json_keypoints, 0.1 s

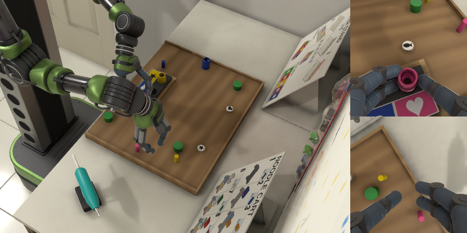R 590 -189 135, 23 -11 -97, -45 -89 0, 18, tips 0 -18 146, 12 17 147, -12 17 147. L 429 -11 75, 63 -23 -75, -39 -92 -5, 22, tips 0 20 145, 12 -18 146, -12 -20 146. Base. Camera 962 -787 1201, -28 54 -80, 87 50 3
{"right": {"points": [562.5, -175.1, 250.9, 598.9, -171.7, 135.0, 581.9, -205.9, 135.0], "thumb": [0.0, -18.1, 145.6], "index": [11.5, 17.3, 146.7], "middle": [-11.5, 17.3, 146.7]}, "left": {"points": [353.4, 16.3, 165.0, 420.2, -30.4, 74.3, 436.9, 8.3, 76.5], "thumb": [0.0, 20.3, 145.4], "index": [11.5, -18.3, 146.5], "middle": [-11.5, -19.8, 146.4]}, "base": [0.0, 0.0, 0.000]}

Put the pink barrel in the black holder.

{"right": {"points": [562.2, -175.3, 251.0, 598.6, -171.9, 135.2, 581.7, -205.9, 135.1], "thumb": [0.0, -18.1, 145.8], "index": [11.5, 17.1, 146.9], "middle": [-11.5, 17.1, 146.9]}, "left": {"points": [353.1, 16.0, 153.9, 422.6, -23.8, 63.6, 433.4, 1.2, 65.0], "thumb": [0.0, 11.7, 142.3], "index": [11.5, -12.3, 144.5], "middle": [-11.5, -11.2, 143.6]}}
